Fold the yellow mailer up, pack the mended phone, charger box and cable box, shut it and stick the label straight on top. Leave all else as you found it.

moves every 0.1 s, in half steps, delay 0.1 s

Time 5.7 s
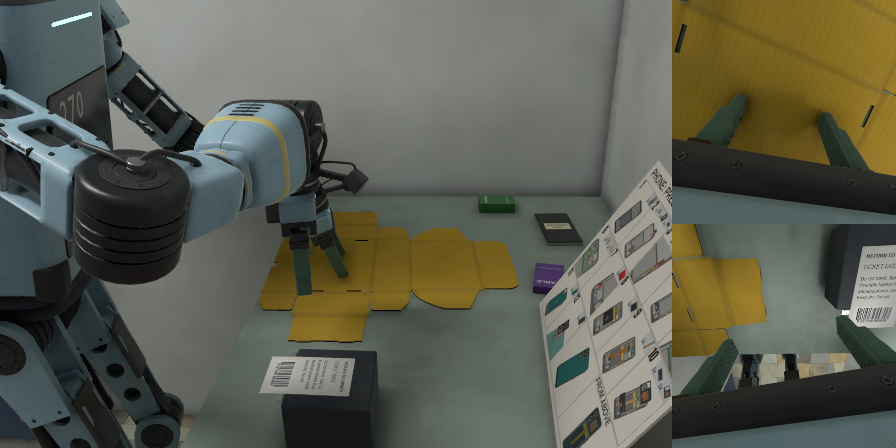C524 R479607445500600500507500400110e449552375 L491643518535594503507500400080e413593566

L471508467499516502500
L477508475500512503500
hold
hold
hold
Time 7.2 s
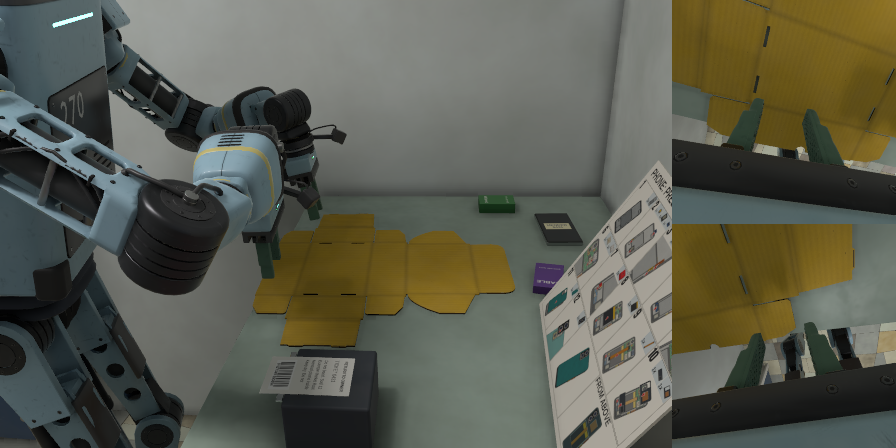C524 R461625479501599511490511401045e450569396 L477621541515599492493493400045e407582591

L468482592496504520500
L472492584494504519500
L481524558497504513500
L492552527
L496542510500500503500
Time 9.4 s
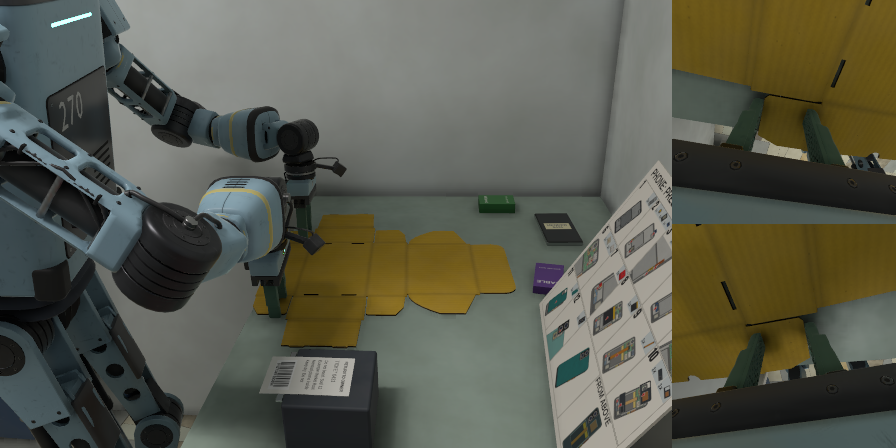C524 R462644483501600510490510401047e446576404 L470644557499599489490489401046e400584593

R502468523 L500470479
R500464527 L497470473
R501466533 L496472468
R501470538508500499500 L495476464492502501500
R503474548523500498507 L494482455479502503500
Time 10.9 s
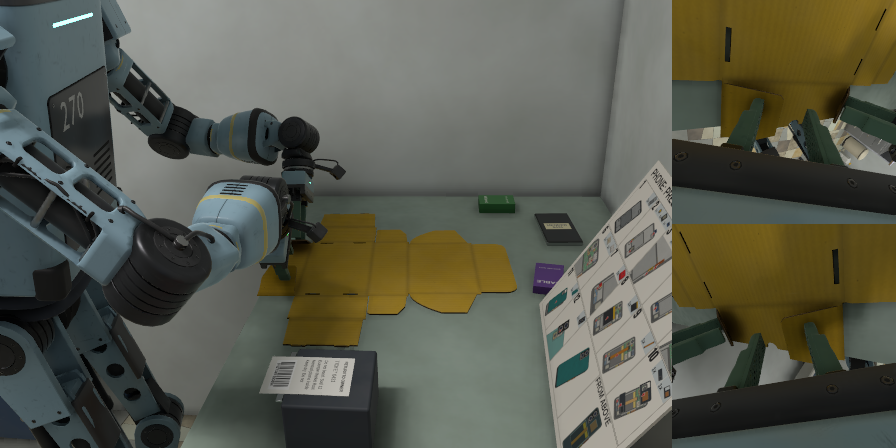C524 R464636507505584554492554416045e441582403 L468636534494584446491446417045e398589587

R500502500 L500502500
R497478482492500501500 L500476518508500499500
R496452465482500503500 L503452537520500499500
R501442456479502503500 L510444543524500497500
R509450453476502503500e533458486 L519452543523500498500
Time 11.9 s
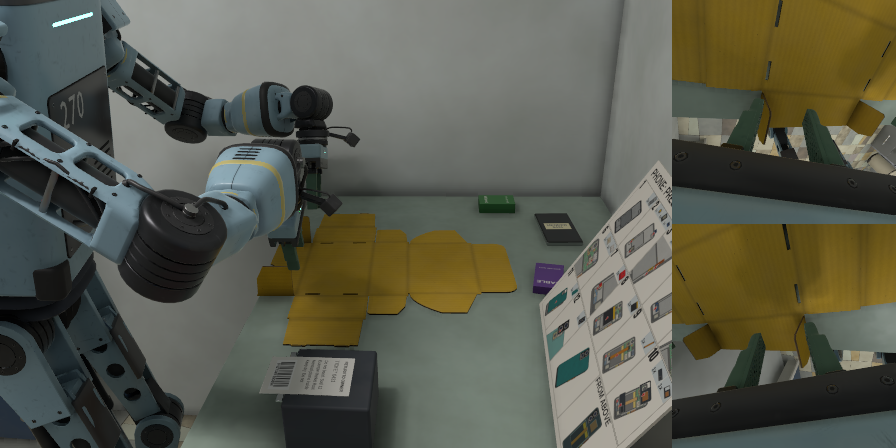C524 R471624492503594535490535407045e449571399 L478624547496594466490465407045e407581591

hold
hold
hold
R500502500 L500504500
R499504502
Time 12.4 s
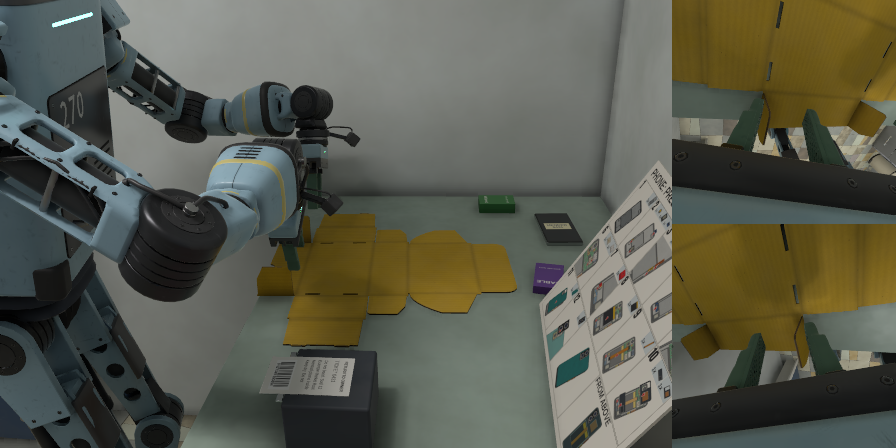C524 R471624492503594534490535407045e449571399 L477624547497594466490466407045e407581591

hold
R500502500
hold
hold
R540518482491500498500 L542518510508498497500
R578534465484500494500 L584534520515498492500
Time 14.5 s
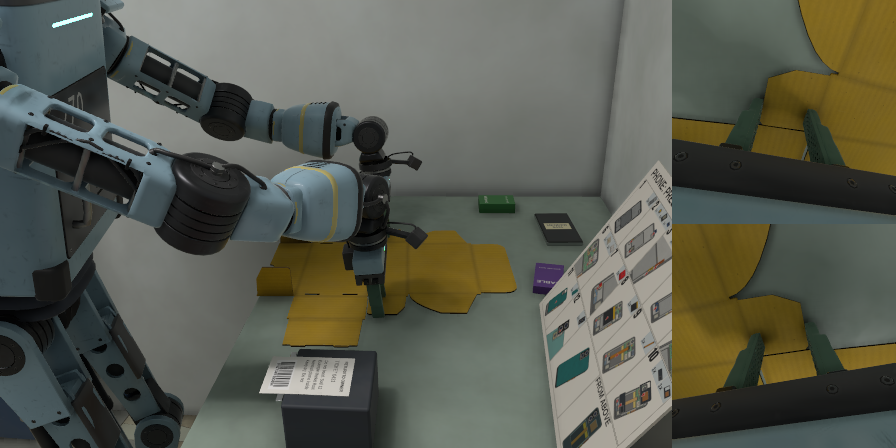C524 R507643480511599508490509401047e454567419 L514643553509599489491490401047e434575569

R500464527 L500466473
R499468531 L496472468
R498472538508498499500 L497476463493500502500
R501476548521498497500 L497482455479500503500
R503478558537500497500e497508479 L496484446465502504500
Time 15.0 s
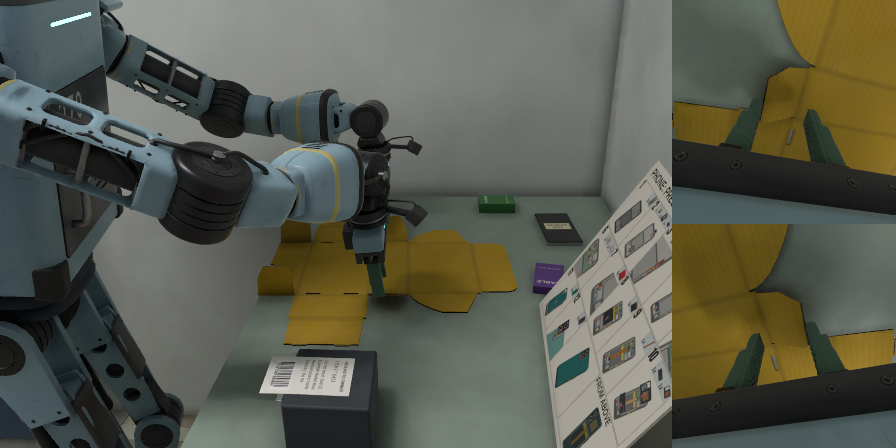C524 R508633484512599512491513401048e455563418 L514633548509599486491487401047e434573570

R503484566544500496507e493516478 L494490439456502504500
R503494569545498494500 L496500438455502506500
R503518564540500497500 L496520446464502505500
R502540552530500499500 L498536453472500505500
R500556537524500500500 L499550465476500503500
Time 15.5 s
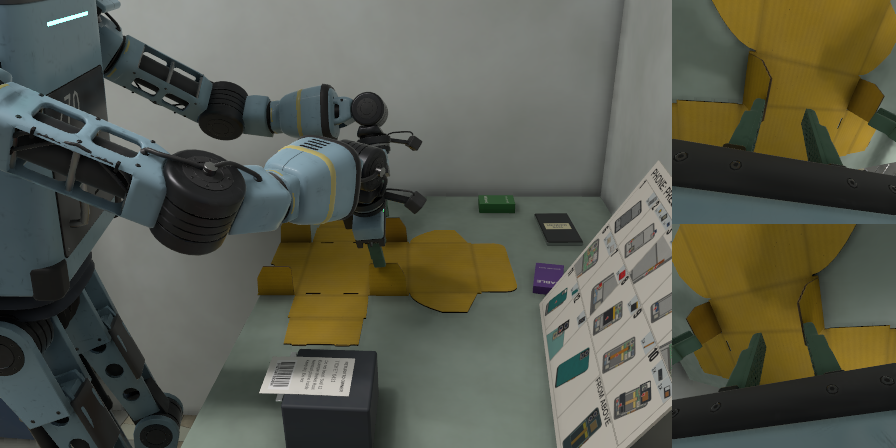C524 R508629497514590541492542410045e454565415 L512630536506591458491459409045e434574569

R511520533525500495500 L506520468476500497500
R502520525520500496500 L498520475480500499500
R497532521514502499500 L493532478486500501500
R499524513508502499500 L496522489
R500502500502500501500 L502502501500500503500
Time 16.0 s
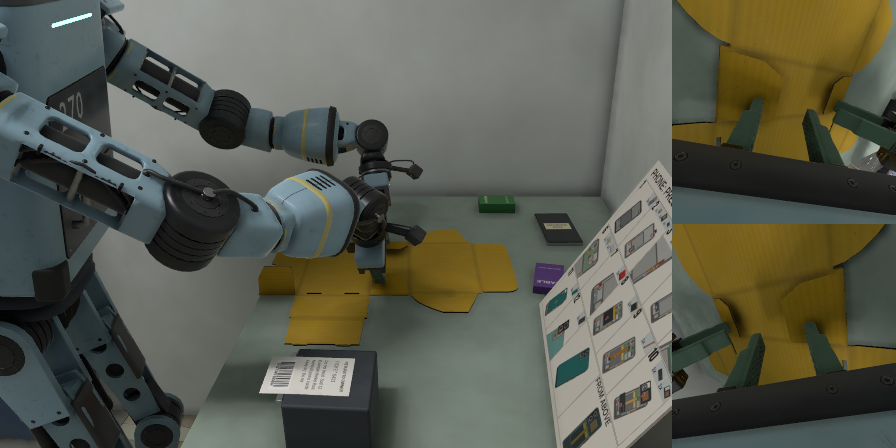C524 R509638504516582555492557418045e449573420 L512639528505582443492443418045e434577563

R495468475489494509500 L502468525512504508500
R491438450477492517500 L501436551525508511500
R474436432471494515500e528454450 L488436572532506509500
R453458422470496511500e517466435 L470460583532504506500
R440476416469498508500e506478429 L455478591530502502500
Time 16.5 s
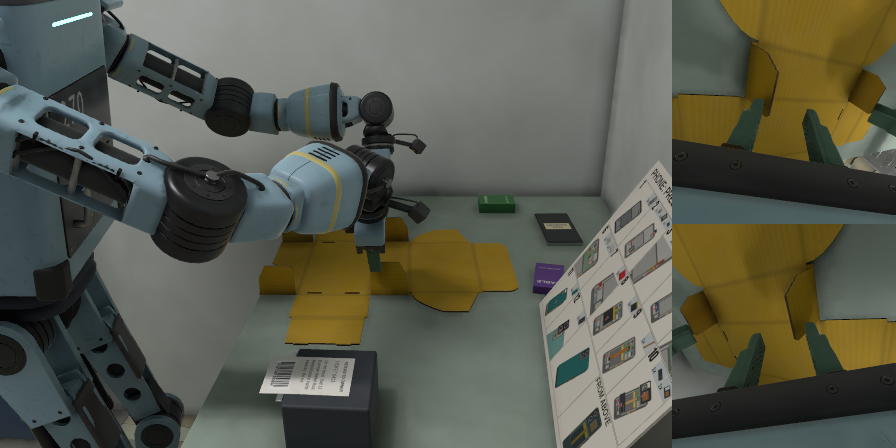C524 R506627493506591541491542410045e453567413 L511627541498591459491459409045e436572568

R436484421471498506500e501486432 L452486588527500500500
R458492448482500506500e499492459 L470494556517500499500
L490500518
R498500496499500502500
hold
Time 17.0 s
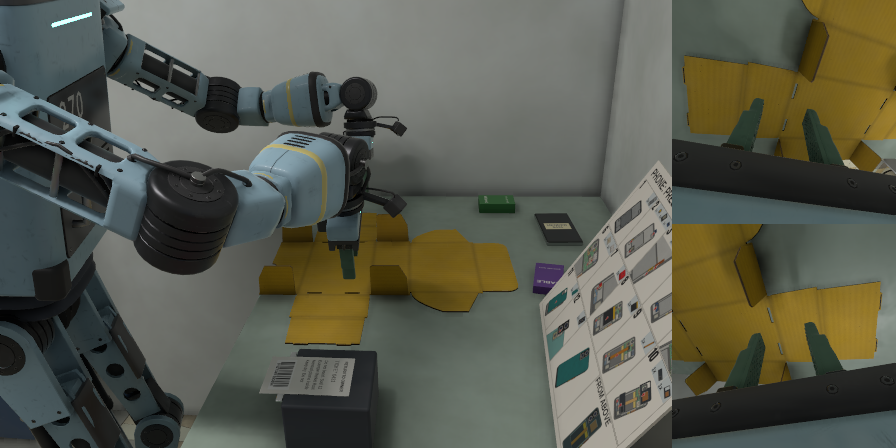C524 R496624480503596527491527404045e454563400 L503624555498597474491474404045e428573580

hold
hold
R500502500
R513520485493500502535 L515520513506500500535
R533550459483500501500 L544550538517500499500
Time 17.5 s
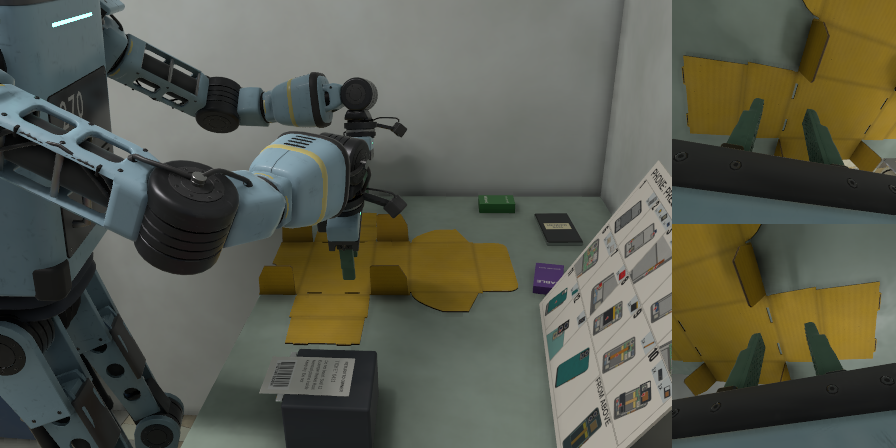C524 R496625478502597524491524403052e454563401 L504625557498597476491476403054e429573579

R543564447477500502500 L556564549523500498500
R538560453482500503500 L549558545520500499500
R527552463486500501500 L537552537515500497500
R510552474492500501500 L519550527510500498500
R496548486 L501548517
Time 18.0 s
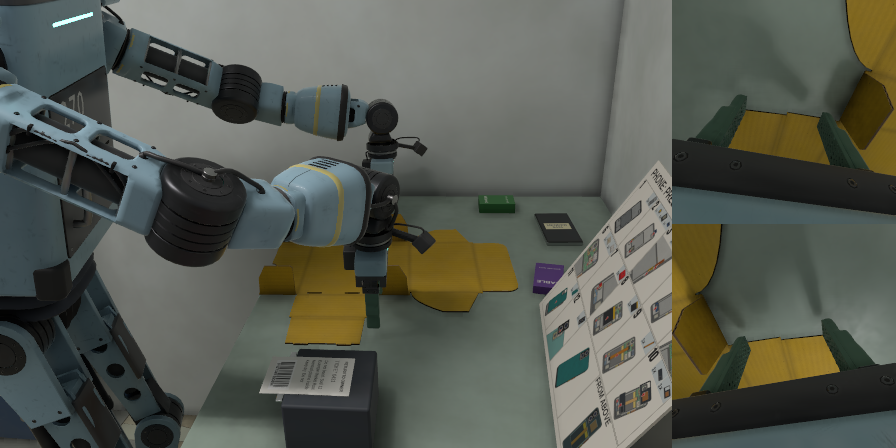C524 R505641467500600509490509401080e454566408 L515641567498600490490490401080e442564565

R483528496498500499500 L484530510
R469508502 L470510503501500498500
R459510504 L462506504
R459500501e495502472 L462496507
R464480493 L470476513e466512548
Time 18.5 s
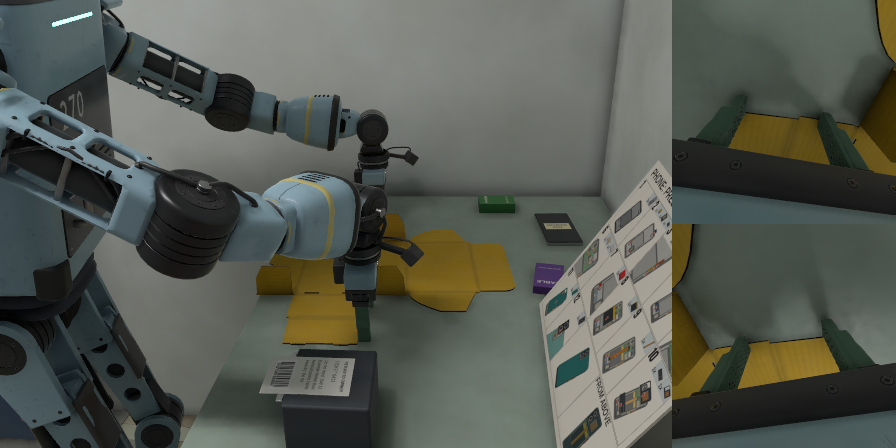C524 R498644466501600508491508401080e452568404 L508644569499600492490492401080e433572574

R465466488 L473462519e467504553
R451474486 L453474523e450510557
R430494487 L432496526
R424496487 L428496528
R440496490 L442498521
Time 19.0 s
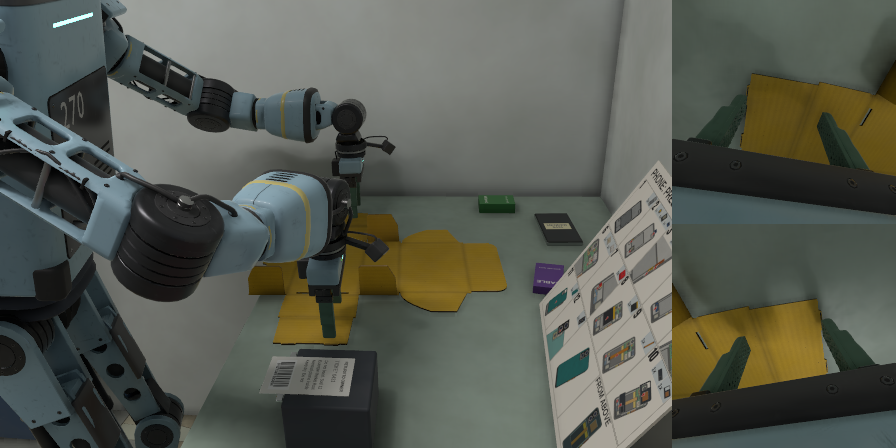C524 R483639463501600509491509401080e448568390 L494639576500600492490492401080e418575589

R471500494 L472500510
L495502503
hold
hold
R499498502
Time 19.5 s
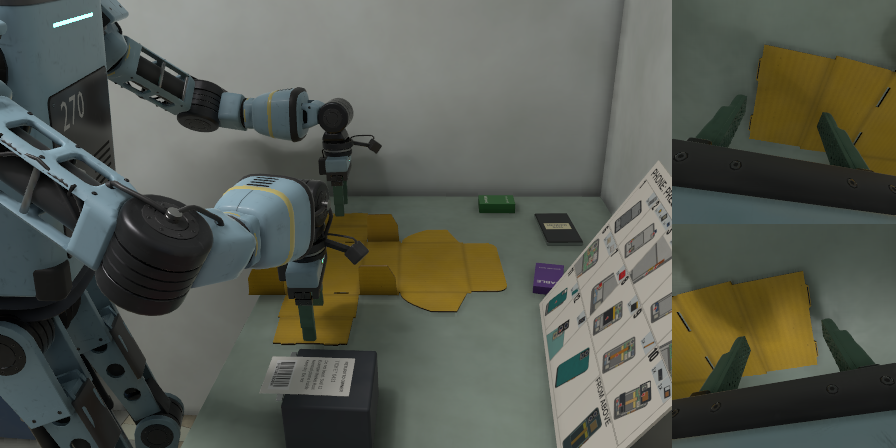C524 R479639462501600509490509401080e447568388 L490639577499600492490492401080e415576592

hold
L500500500
R500502500
hold
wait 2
R497514500 L500512500
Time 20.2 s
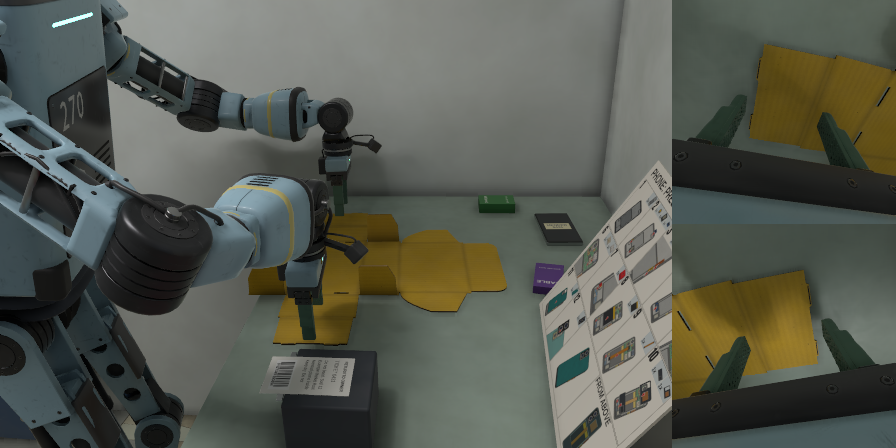C524 R479638462501600509491509401080e447568388 L490638577499600492490492401080e415576592

R497526500 L500526500
R497528500 L498530499
R502524501 L501524498
R502514507 L501514493
R501506511 L499506486
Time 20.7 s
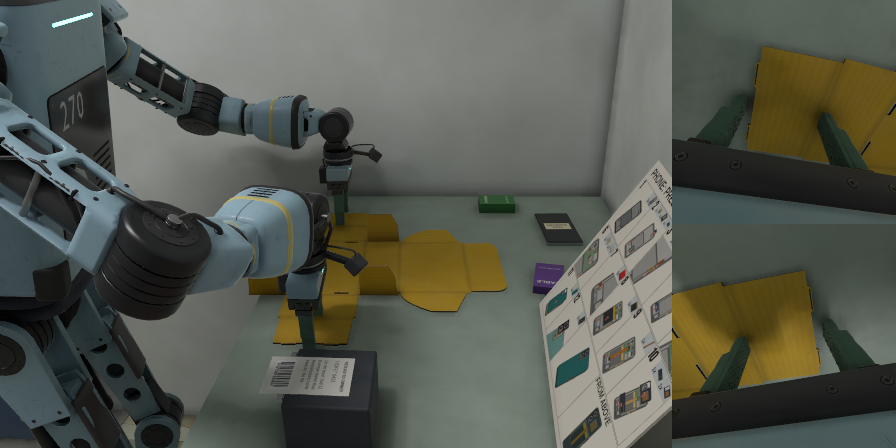C524 R479644462501600508490508401081e446571390 L490644577499600492490492401080e415577590

R501506520 L499502483
R502502525 L499500483
R500490524 L499486486
R503474521 L499472486
R503460524e511482502 L498462477
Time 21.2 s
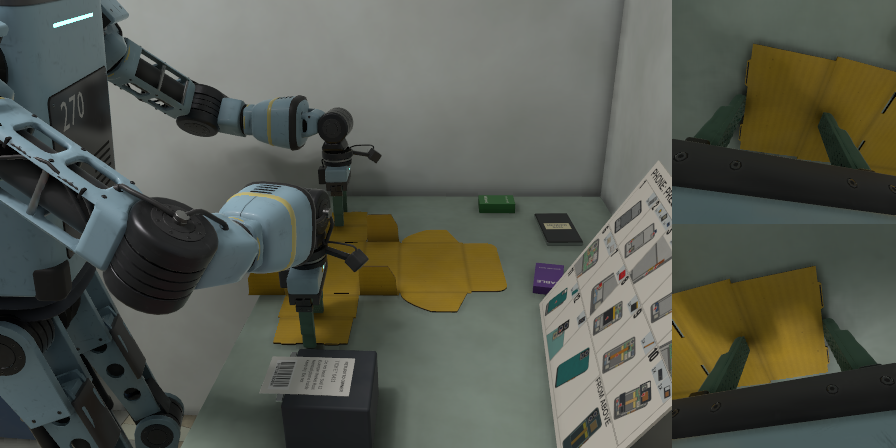C524 R479643464500600506490506401083e447571393 L490642575499600493491493401082e415578590

R502458528 L499464470
R501462535 L499468465
R501466541508500499500 L497472460492502501500
R502468549523500498500 L497474452477502502500
R502472555538500496500 L496478446462502504500
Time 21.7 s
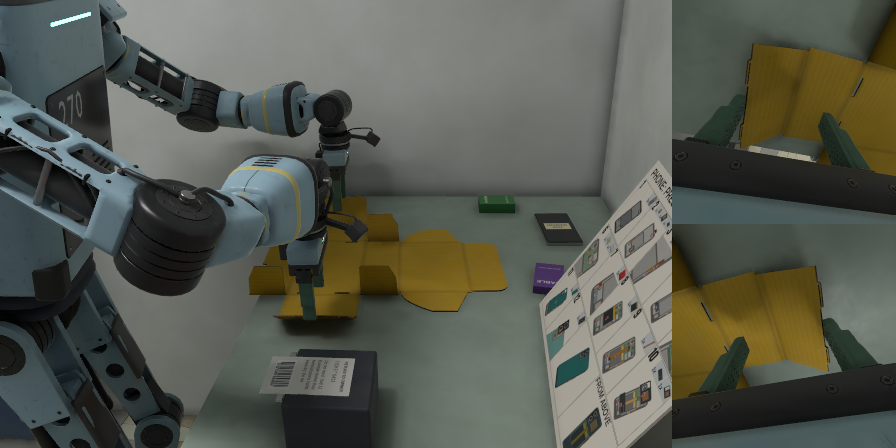C524 R480631470501600510490510401083e450566394 L489630569499600490491490401082e415576592

R504476559546498495500 L495480442455502506500
R504482562546498495500 L496484441455502506500
R504494559546500495500 L496494444454500505500
R504502551545500497500 L496500449455500506500
R502516528534500498500 L498512469465500504500
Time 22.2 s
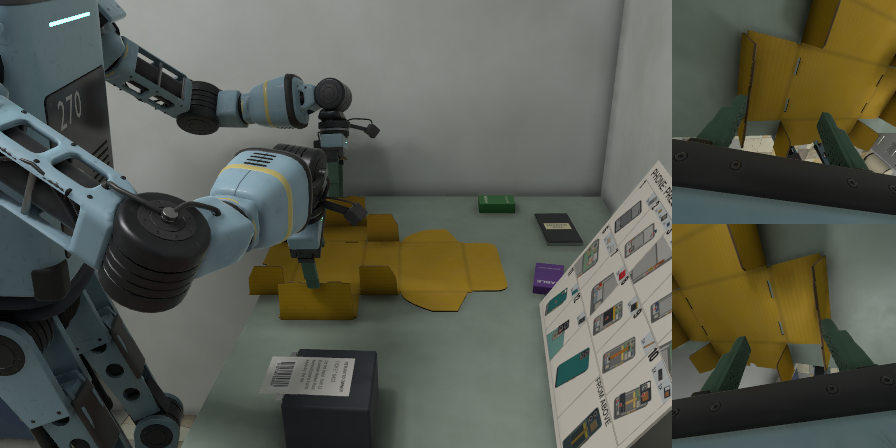C524 R481623483504589545492545411080e446570389 L488623556495589456492455411078e415578590

R500526506521500497500 L499524492479500500500
R501514496503500497500 L505514507500500497500
R498524487480500501500e512488516 L501522514521500497500
R497532485470500503500e522486530 L501532517530500497500
R499536486468502504500e520490535 L501538517532500496500
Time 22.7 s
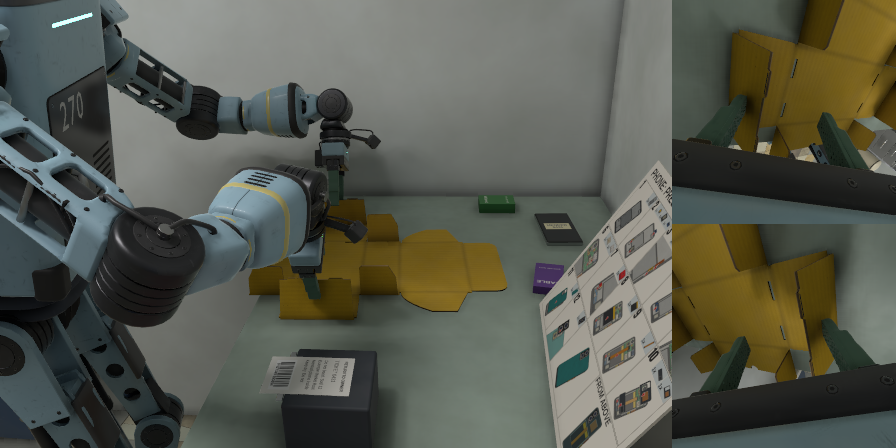C524 R480630482504592540492540409081e446571390 L488630557496592461491461409080e414579589

R498542490468502504500 L502542510531500498500
R498548496470500503500 L502548504530500497500
R498554499470500503500 L500552503530500497500
R500550500470500503500 L498552499528500498500
R500530506482500503500 L498534493517500499500
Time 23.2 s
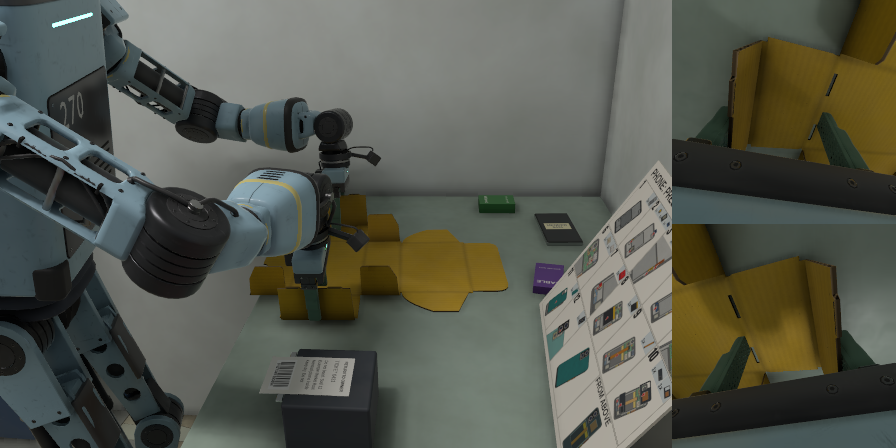C524 R480643480501599511490511401081e450572405 L489643559499599489490489401080e415581585

R501508511 L498508487
R501486514 L498484487
R501468511 L498468490500500500500
R500458516 L497458485
R500458518 L497460479
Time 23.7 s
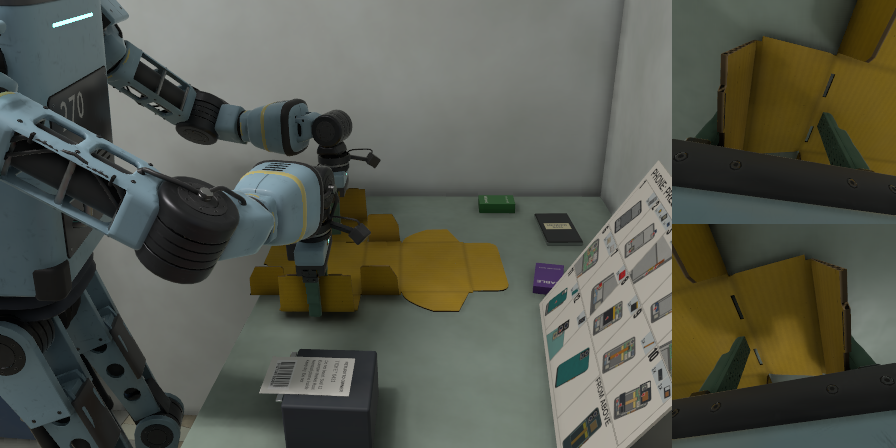C524 R481639482501600508490508401081e451571408 L488639557499600492491492401080e416581585

R502460525 L498464475
R502462528 L498466472
R502466534 L496468468
R503470537e512482526 L495472464
R503476540 L494478461
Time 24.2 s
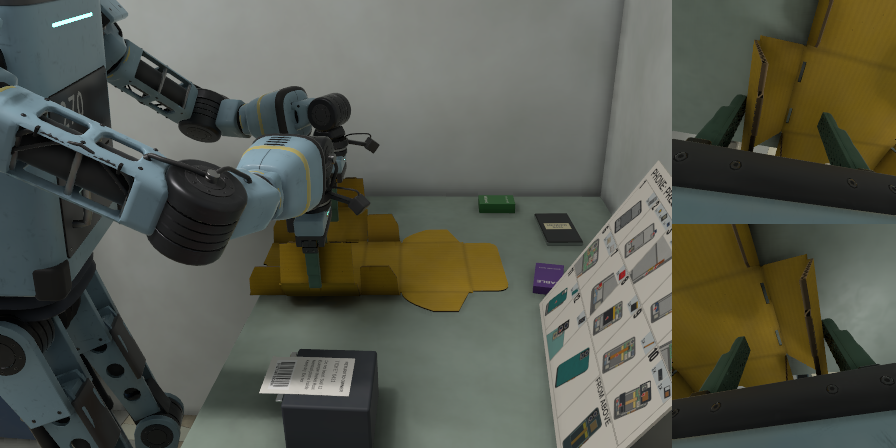C524 R481629490501600508490508401081e454566414 L488629549499600492491492401080e418580585

R503482530 L497484470
R497500479 L503502521
R492512427 L508512573
R487494417503500500500 L503490582497500500500
R484458439506500500500 L496456563494500500500
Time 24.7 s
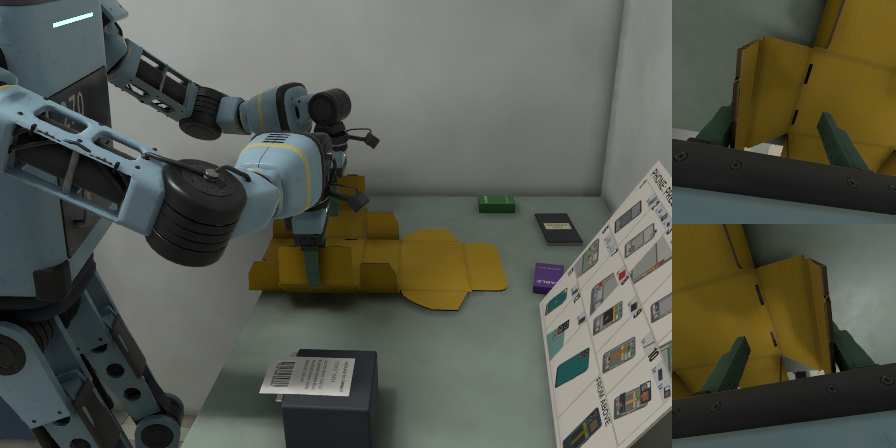C524 R480628483501600509490509401080e454566409 L488628556499600491490491401080e417579586

R482422469506500500500 L488424535494500500500
R481410491506500500500e510464467 L483412514493500502500
R487440499 L487442502
R496482499502500501500 L494482500
R500500500
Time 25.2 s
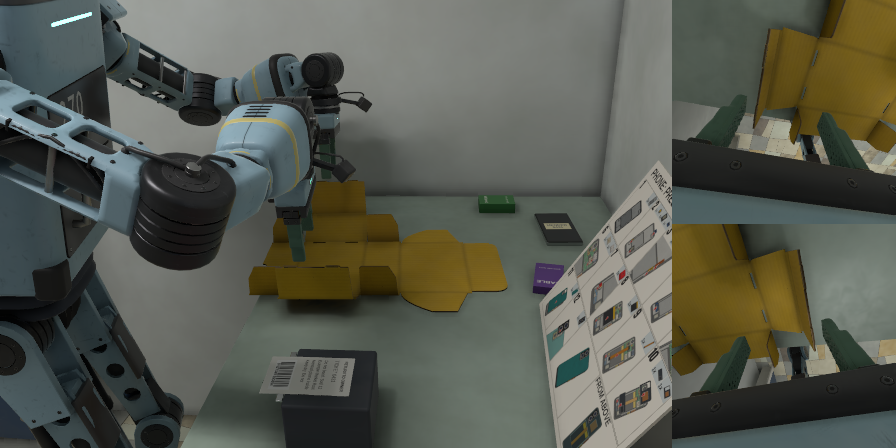C524 R476611477502599514490514401080e454560396 L485611563499599487490487401080e415573594

hold
hold
L500500500
hold
R499500502
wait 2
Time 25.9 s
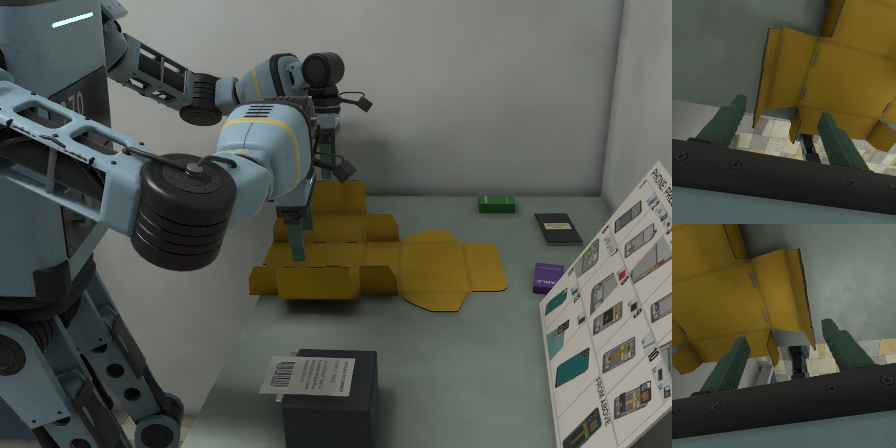C524 R476611477501599514490514401080e454560396 L485611563498599487490487401080e415573594

hold
R503502508500486497496 L492504491500514494470
R507502514501472496500 L482506481499526489500
R507502517501470496500 L479506479498530487500
R506502518500470494500 L479506479499532489500
R504502517500468494500 L479508479499532489500
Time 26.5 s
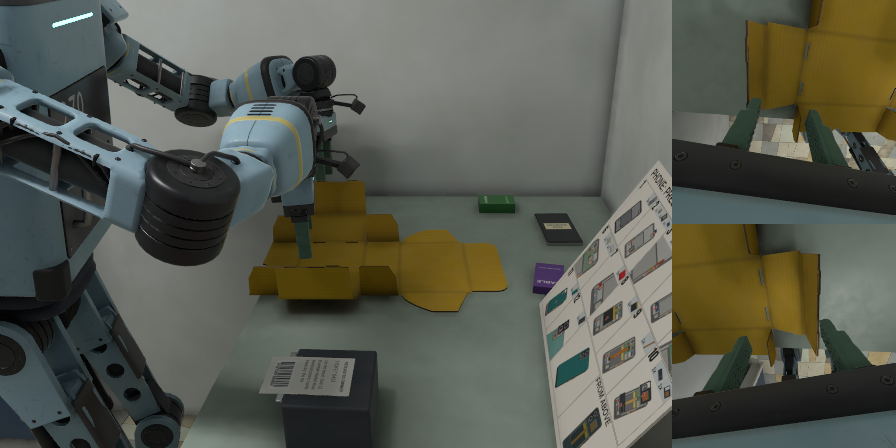C524 R477611480502599515506515401076e455559398 L482612560503599486474487404050e412574596

R505502515500468497500 L479508479499532489500e477496517
R507502517500470497500 L479506479499532486500
R507502517500470494500 L480506477499532486500
R504506517500470494500 L478508476499532489500
R505506515501470496500 L478508476501532487500
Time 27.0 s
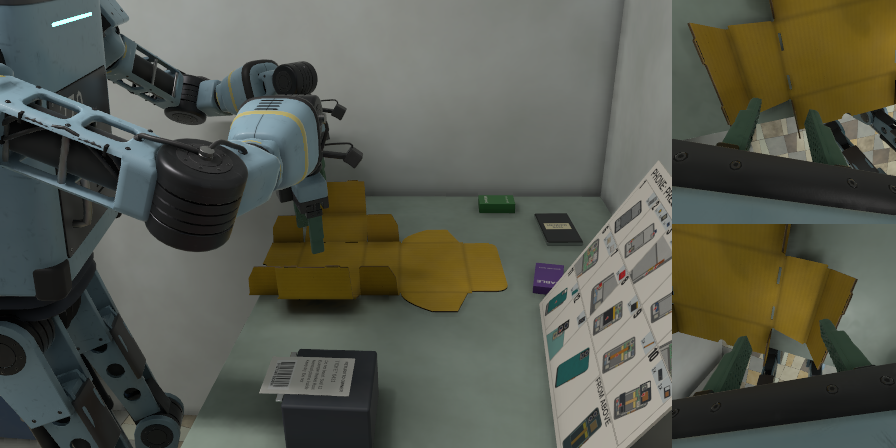C524 R479612485501599515539513409076e457557403 L476614553511598483442493419050e404574601

R505508515501470496500 L478508476501532487500
R507510517500470494500 L478510476501530487500
R507510517500470494500 L480510477502530486500
R507512517500470494500 L480510477503530487500
R507514517501470496500 L480510474503528487500
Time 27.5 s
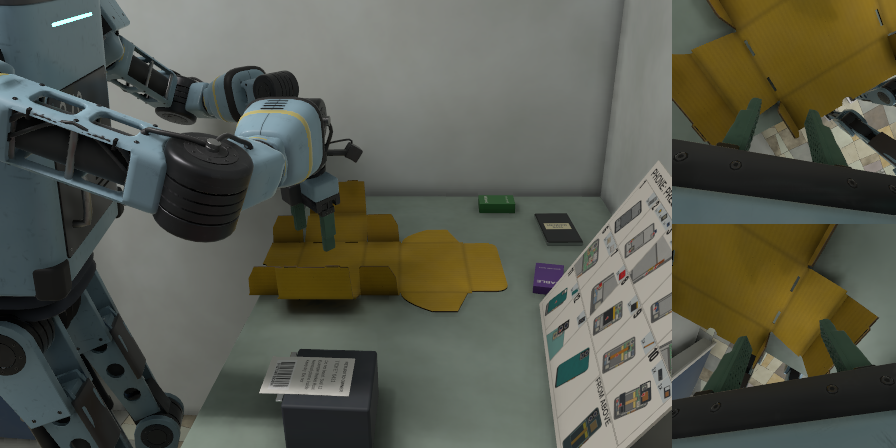C524 R481614489501599515564511424076e458557408 L470616546518596480420503440050e399574603

R507514517501470496500e505494515 L480510474503528487500
R507516517500468494500 L481510476503528487500
R507518517500468494500 L480512474503528487500
R506520518500470494500 L480512474505530485500
R506520518501470493500 L480512474505530485500
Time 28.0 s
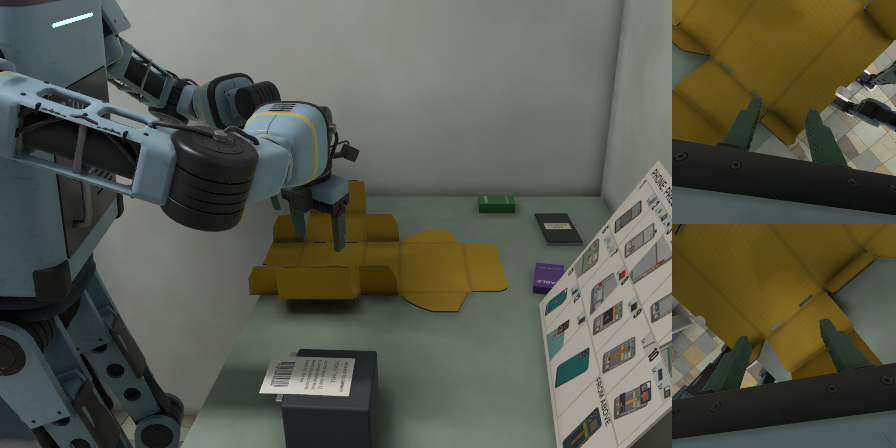C524 R482618493501599516583508445076e458557412 L466619540524595478409514461050e396574604

R507520517500468494500 L480512472503530487500
R508520515501468496500 L480512472505530485500
R507524519501468496500 L478514470504530483500
R508530518500468494500 L475518468504532483500
R507532517500472494500 L475520465503528484500
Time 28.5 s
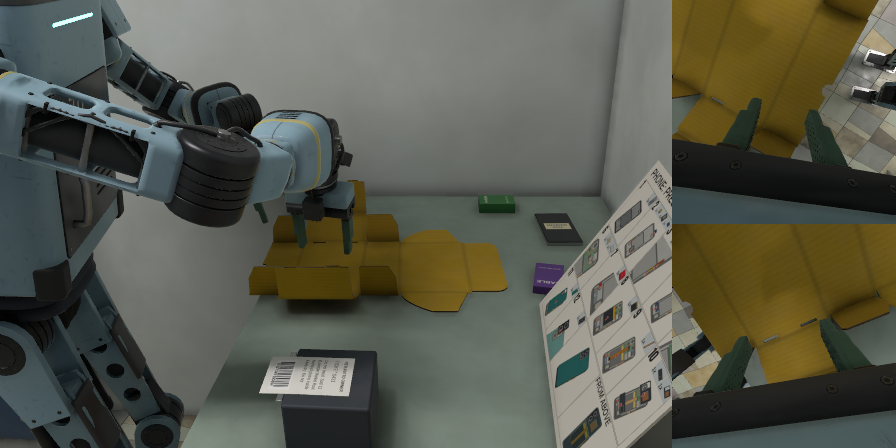C524 R484625498501599517596504472076e458558418 L460622532531592475405529490050e393575604

R507532514501478496500 L477524462503522484500
R505536512501486496500 L480536459502514483500
R505540507500494497500 L480546456500506484500
R505546507 L481552455499502486500
R505550507 L484550457499502486500
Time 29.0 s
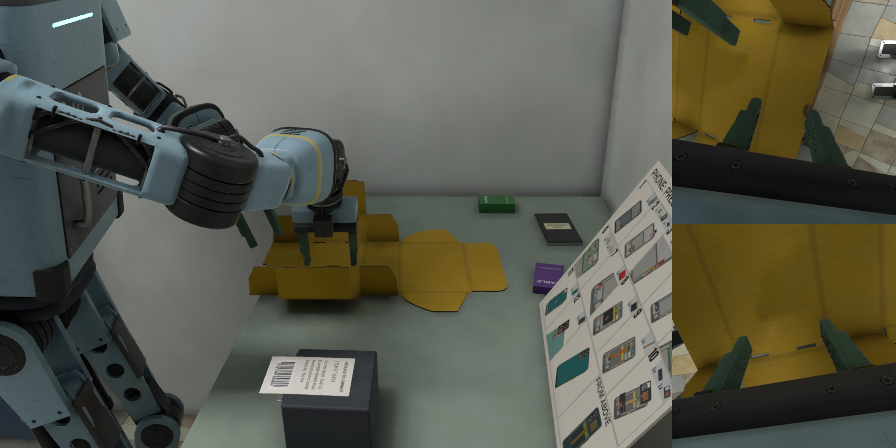C524 R486636502502599517600500490076e455563425 L453633520541586471411545508050e386584598

R502544504 L494546473498500490500
R502534501 L505540488
R500528500 L508536497
R500526500e495504509 L510530498
R498528499 L518516500
